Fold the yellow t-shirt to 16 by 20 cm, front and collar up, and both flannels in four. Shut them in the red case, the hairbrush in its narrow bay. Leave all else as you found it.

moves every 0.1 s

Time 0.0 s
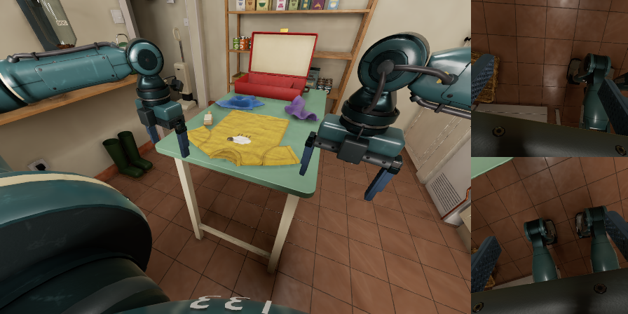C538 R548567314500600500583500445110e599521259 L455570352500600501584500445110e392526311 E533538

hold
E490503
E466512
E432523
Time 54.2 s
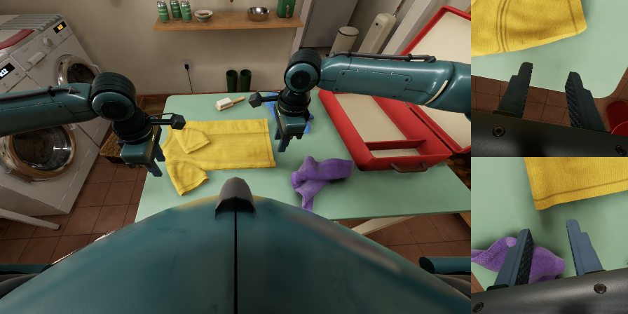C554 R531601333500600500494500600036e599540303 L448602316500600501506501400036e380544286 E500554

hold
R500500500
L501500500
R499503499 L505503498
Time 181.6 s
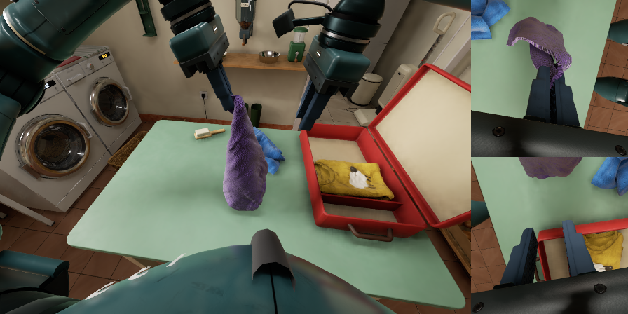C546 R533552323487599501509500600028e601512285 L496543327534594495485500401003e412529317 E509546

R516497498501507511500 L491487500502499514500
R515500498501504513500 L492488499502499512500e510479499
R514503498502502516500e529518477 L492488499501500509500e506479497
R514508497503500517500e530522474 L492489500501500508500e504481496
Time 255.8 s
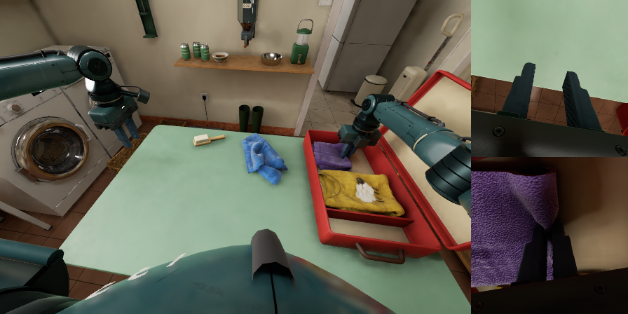C546 R602622369500600501599501484008e593557295 L422589354500600500485500401031e381530292 E509546

hold
hold
R502501500499500500504
R502501500499500500510
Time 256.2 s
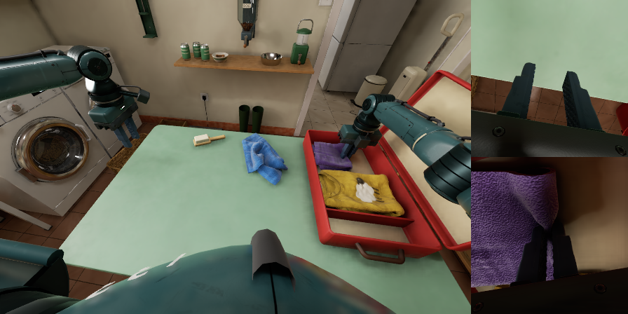C546 R603622369499600500599501484014e593557295 L422589354500600500485500401031e381530292 E509546

R502500499500500499504
R502499499500500499500
R503499499499500500506
R502499500499500500511
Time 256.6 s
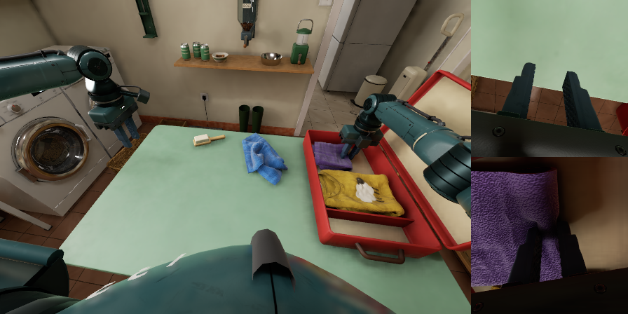C546 R604622369500600499599500484023e592557295 L422589354500600500485500401031e381530292 E509546

R502499500
R502499500
hold
hold
R502496500
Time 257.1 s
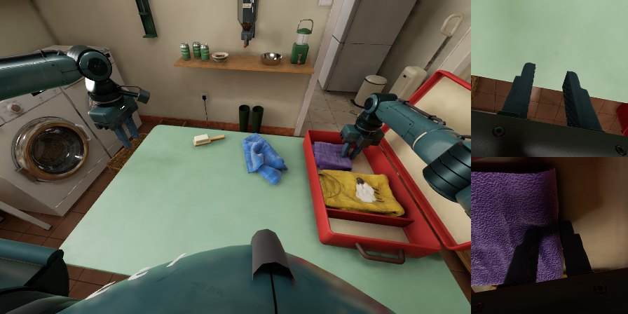C546 R604621369500600499599500484024e592556295 L422589354500600500485500401031e381530292 E509546

R504492499501500500504
R505488499
R504486498
R502482498
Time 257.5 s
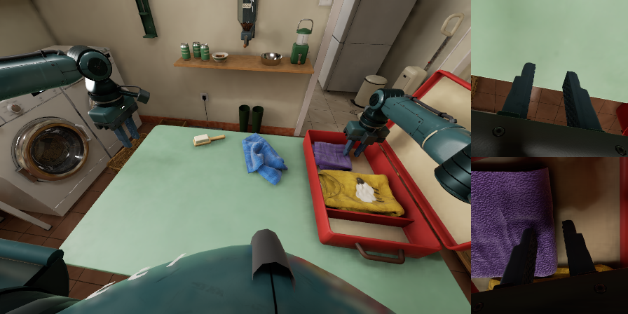C546 R606617368500600500599500484028e596555294 L422589354500600500485500401031e381530292 E509546

R500480497e512489494
R497478495
R495477493
R493477493
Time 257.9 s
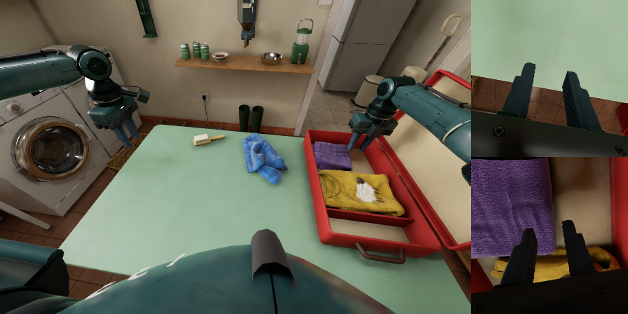C546 R605608366500600500599500484028e601550291 L422589354500600500485500401031e381530292 E509546

R491479492
R490482493
R490485494
R491488494
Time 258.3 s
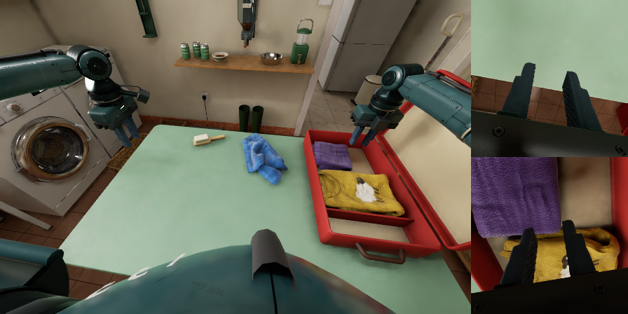C546 R601600363500600500599500484028e606548288 L422589354500600500485500401031e381530292 E509546

R491491495
R495495497
hold
hold
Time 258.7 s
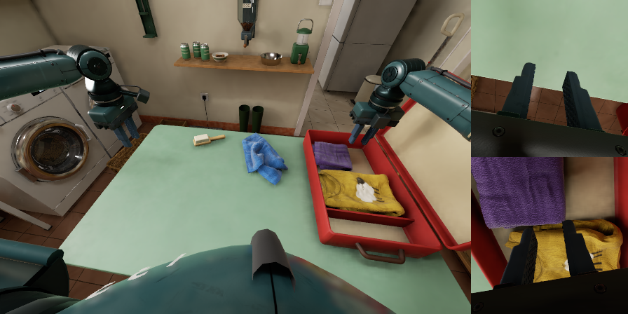C546 R599597361500600500599500484028e607547287 L422589354500600500485500401031e381530292 E509546

R494498499500498500500
R488496497500495500500
R485495495500494500500
R484495495500493501500
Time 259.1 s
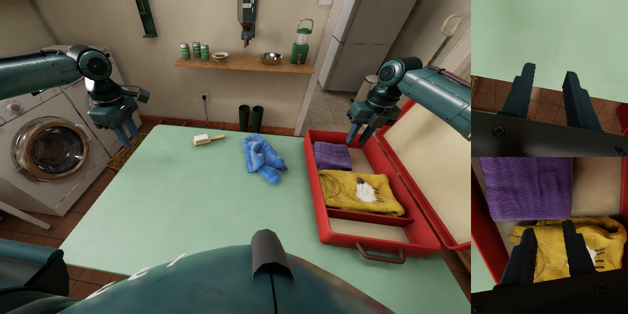C546 R595596360501600500599499490028e607547286 L422589354500600500485500401031e381530292 E509546

R481495494500492501500e503496497
R478495493500490500500
R474495492500489500500
R472495491500488500500
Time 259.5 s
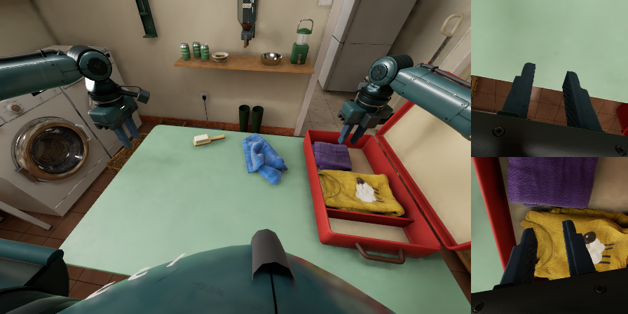C546 R586594357500600500600500504028e608546286 L422589354500600500485500401031e381530292 E509546

R469496491500486501500
R466497490500485501500
R464498489499485500500
R463499488499484500503
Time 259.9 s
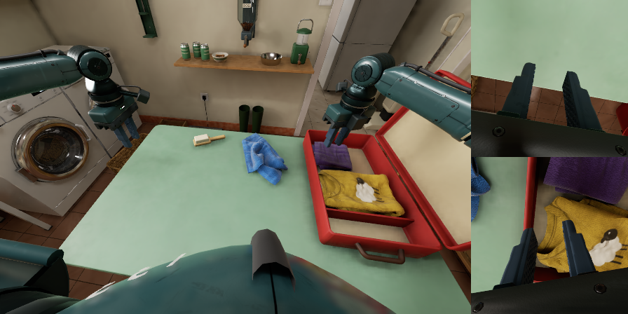C546 R572593353500600500597500525028e607547287 L422589354500600500485500401031e381530292 E509546

R463502489500483500500
R463504489500483501500e492502506
R464506489500484501500e490501508
R466508490500484500500
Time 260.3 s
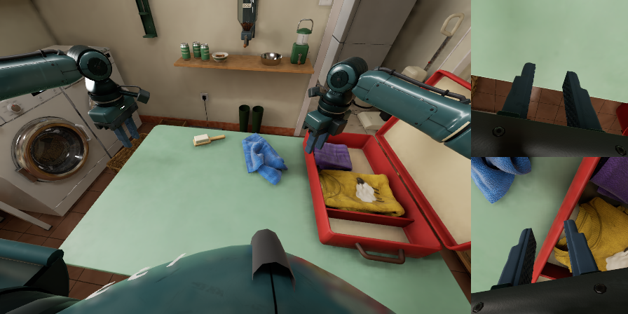C546 R556594348499600500588500548031e603548290 L422589354500600500485500401031e381530292 E509546

R469510491500485500500
R472512491500487500500
R475512492500488500500
R477511493500489500500
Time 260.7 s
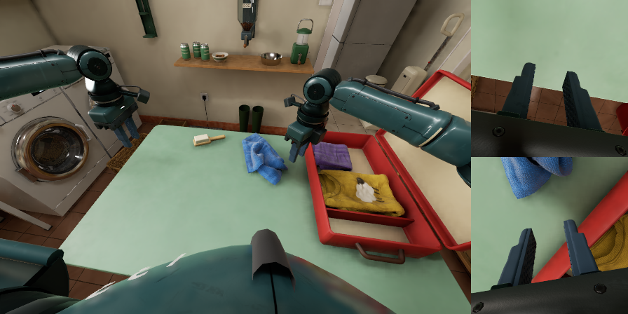C546 R544599344500600500576500565031e598550293 L422589354500600500485500401031e381530292 E509546

R481510495500491500500
R484509495500493500500
R486508496500494501500
R487507496500494501500
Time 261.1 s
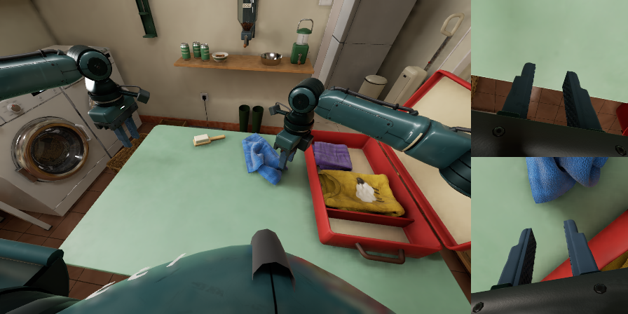C546 R537603342500600500568500573031e595553295 L422589354500600500485500401031e381530292 E509546

R492505498500496500500
hold
hold
hold
R500503500500501500500
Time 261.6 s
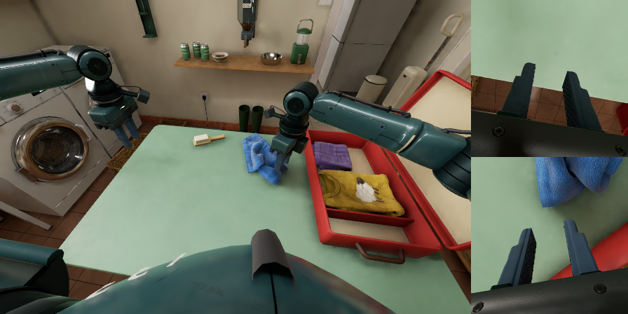C546 R535604342500600500566500575031e594553295 L422589354500600500485500401031e381530292 E509546

R499508501
R498513502500502500500
R497516503500503500500
R497519503500504500500
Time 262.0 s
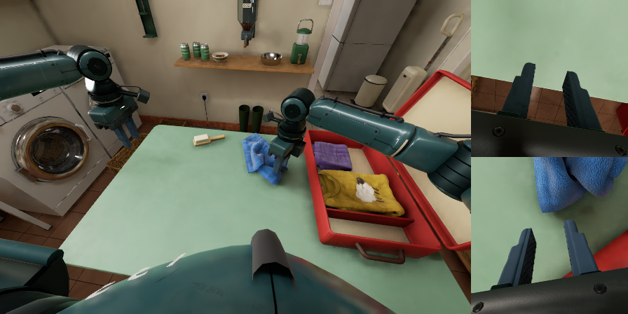C546 R534609343500600500568500573031e592556295 L422589354500600500485500401031e381530292 E509546

R497523502500504500500
R499524501500504500500e497508500
R500524500500503500500
R500520501
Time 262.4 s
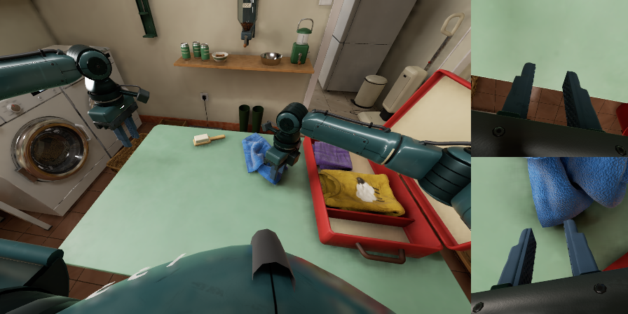C546 R533618343500600500572500570031e591559295 L422588354500600500485500401031e381530292 E509546

R500517500
R500514500
R500511499
R500506500
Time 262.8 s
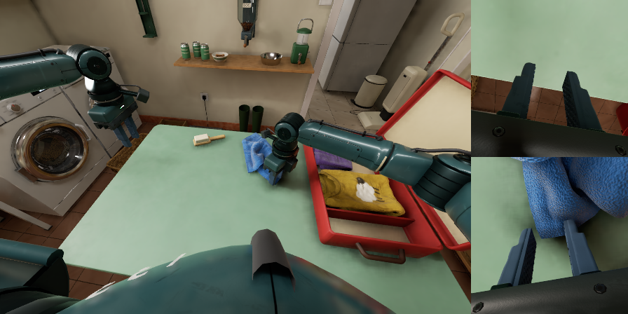C546 R533624343500600500572501570031e590562295 L422588354500600500485500401031e381530292 E509546

hold
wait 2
R500501500
R500502500
R500503500
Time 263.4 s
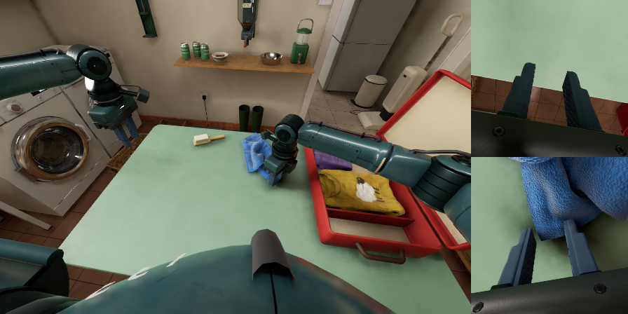C546 R533625343500600500572500570031e590563295 L422588354500600500485500401031e381530292 E509546

R500503500
R500503500
R500503500
R500503500
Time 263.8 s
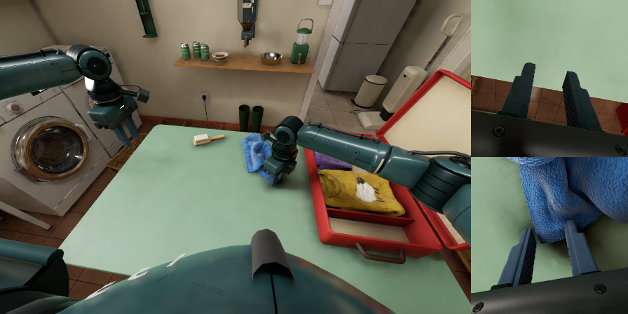C546 R533627343500600500572500570031e590563295 L422588354500600500485500401031e381530292 E509546

R500503500
R500503500
R500503499
hold
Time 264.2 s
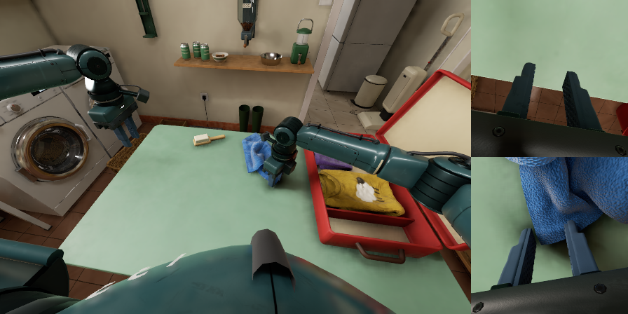C546 R533627343500600500572500570031e590564295 L422588354500600500485500401031e381530292 E509546

hold
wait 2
R500503500499500500494
R501503500
R501503500499500500494
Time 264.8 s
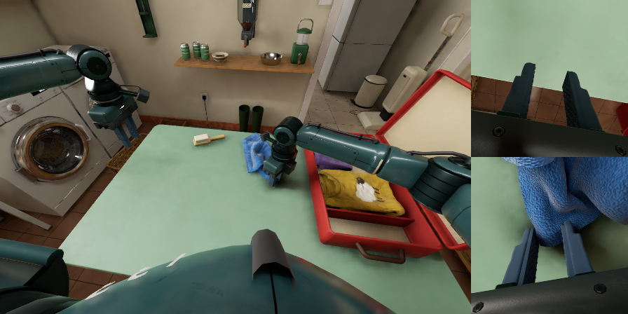C546 R533627344500600500572500569021e590564295 L422588354500600500485500401031e381530292 E509546

R501503500
R501503500499500500497
R502503501
R502503501500500500496
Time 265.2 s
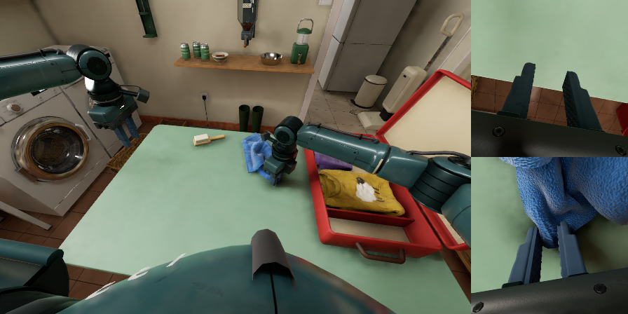C546 R534627344500600500572500569014e590564295 L422588354500600500485500401031e381530292 E509546

R502502501
R502503500499500500497
R502503501
R502503501499500500497
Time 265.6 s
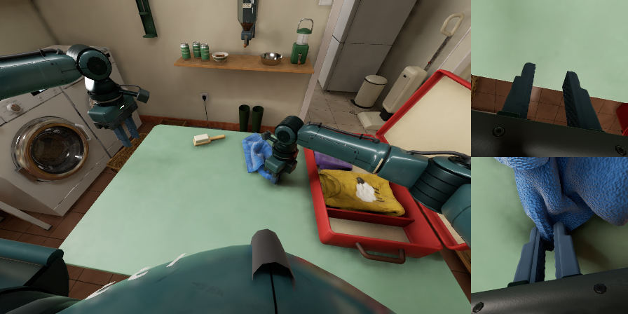C546 R534627345500600500572500569007e590563295 L422588354500600500485500401031e381530292 E509546

R502503501500500500500
R502503501500500500497
hold
R502503501
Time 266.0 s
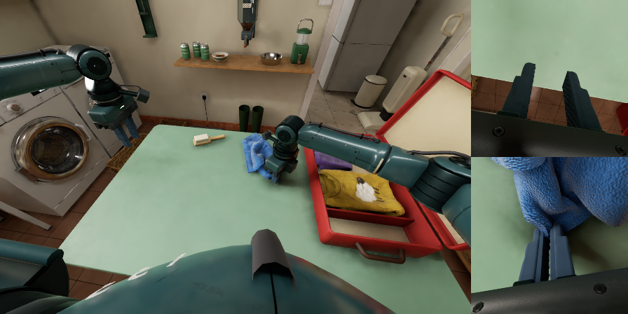C546 R535627345500600500572500569004e590563295 L422588354500600500485500401031e381530292 E509546

R503503501
hold
R502503501
hold
hold
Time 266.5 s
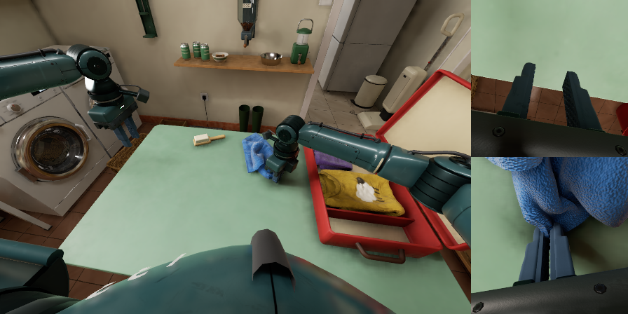C546 R535627345500600500572500569004e590563295 L422588354500600500485500401031e381530292 E509546

hold
R501502500 L505501500500499500500
R501501500 L509501500500498500500
R501500499 L512502499500498500500
R501499499500499500500 L513502499500498500500
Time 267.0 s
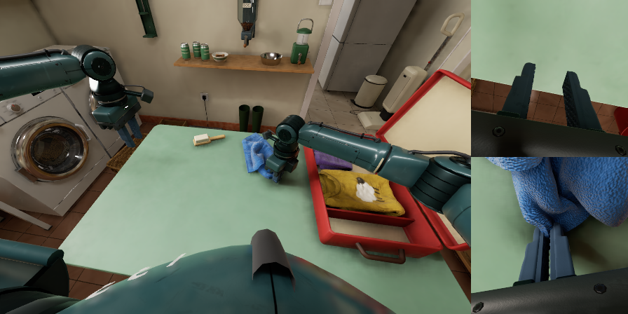C546 R535627345500600500572500569004e590563295 L424589354500600500487500401031e382530293 E509546

R501498499 L514502499500498500500
R501497499 L516502499500497500500
R500496498 L518502498500496500500
R500496497500499500500 L520503498500496500500
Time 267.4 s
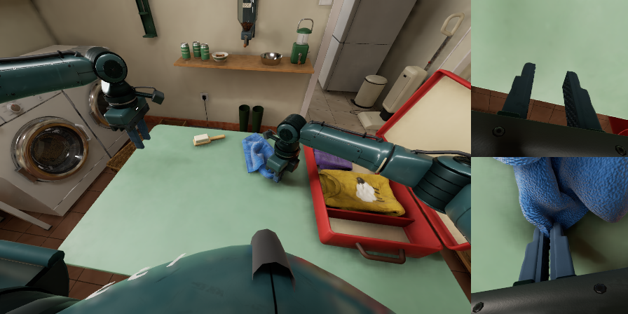C546 R536626345500600500571500570004e591563294 L430590354500600500490500400031e384529296 E509546

R499496496 L523503498500496500500
R499496495500499500500 L525504499500496500500e511494511
R500495494500499500500 L527504498500495500500
R500495494 L528504498500495500500
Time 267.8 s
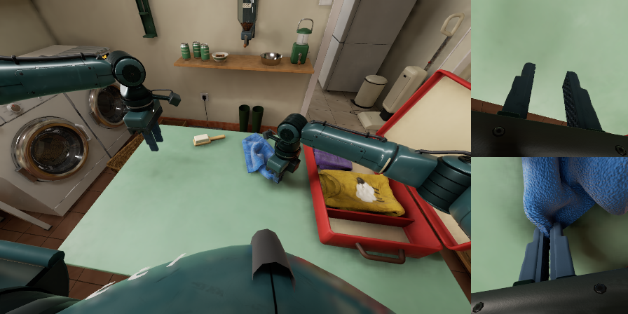C546 R535624342500600500570500571004e592562294 L442591353500600500498500400031e389528300 E509546

R499496493500499500500 L529505498500494500500
R498496492 L530506499500494500500
R498496490 L530506498500494500500
R498496488 L530506498501494500500
